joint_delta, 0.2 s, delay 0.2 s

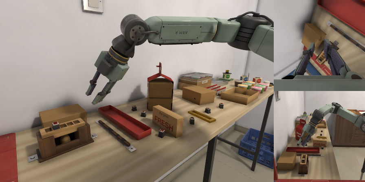R joints 35 109 -86 105 -92 60 134, 792 246 137, 47 35 -81, -69 -42 -58, 29. Torso joints 616. Camera 303 416 291, 79 -55 -27, -58 -82 0

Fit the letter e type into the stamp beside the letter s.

R568501487538397544231500
